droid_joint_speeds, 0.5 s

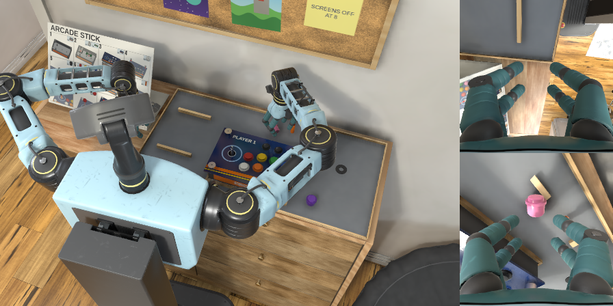R joints 91 37 -100 70 94 -81 78, 578 -247 69, 0 0 -100, 69 -72 0, 44, tips 19 -30 131, 19 30 131, -19 30 131, -19 -30 131. L joints 104 57 -97 125 -81 89 -112, 384 178 161, 0 0 -100, -100 0 0, 34, tips 18 25 131, 19 -25 131, -19 -25 131, -19 25 131. Torso joints 803. Base. Camera -392 -354 1227, 57 17 -81, 26 -96 -1

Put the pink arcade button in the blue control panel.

[0.00, 0.00, 0.00, 0.01, 0.00, 0.00, 0.01, 0.61, 0.000, 0.000, 0.000, 0.000, 0.000, 0.000, 0.000, 0.000, 0.000, 0.000, 0.000, 0.000, 0.00, 0.00, 0.00, 0.00, 0.00, 0.00, 0.00, 0.70, 0.000, 0.000, 0.000, 0.000, 0.000, 0.000, 0.000, 0.000, 0.000, 0.000, 0.000, 0.000, 0.000, 0.000, 0.000, 0.000]
